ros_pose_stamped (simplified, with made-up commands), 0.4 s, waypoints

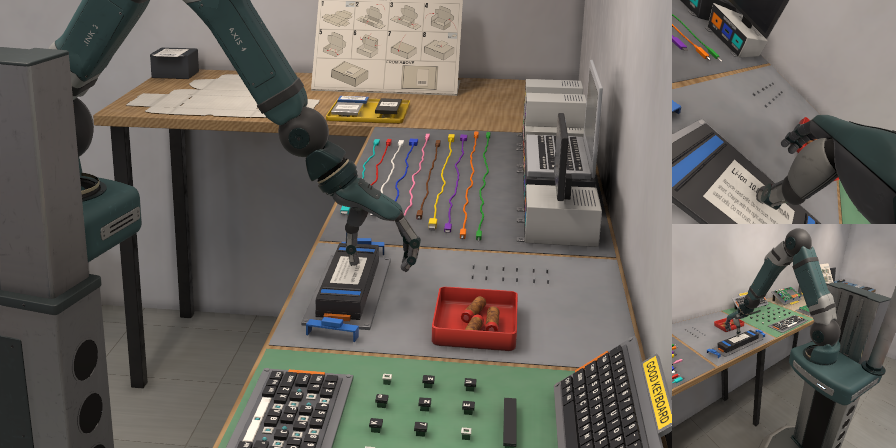R 185 -496 58, 0 0 -100, 22 -98 0, 67, tips 18 10 125, 21 92 125, 4 92 125. Base. Camera -1256 -999 681, 87 35 -35, 37 -93 0
pose: {position: {x: 0.1852, y: -0.4958, z: 0.0584}, orientation: {x: 0.994, y: 0.111, z: -0.002, w: 0.001}}
gripper: {position: 0.0670}
thumb: {thumb_x: 0.0179, thumb_y: 0.0098, thumb_z: 0.1254}
index: {index_x: 0.0210, index_y: 0.0919, index_z: 0.1254}
middle: {middle_x: 0.0038, middle_y: 0.0918, middle_z: 0.1251}
base: {forward: 0.0000, left: 0.0000, turn_left: 0.000}

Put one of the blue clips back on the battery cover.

pose: {position: {x: 0.1839, y: -0.4956, z: 0.0654}, orientation: {x: 0.994, y: 0.111, z: -0.001, w: 0.010}}
gripper: {position: 0.0741}
thumb: {thumb_x: 0.0159, thumb_y: 0.0028, thumb_z: 0.1244}
index: {index_x: 0.0210, index_y: 0.0923, index_z: 0.1253}
middle: {middle_x: 0.0038, middle_y: 0.0921, middle_z: 0.1251}
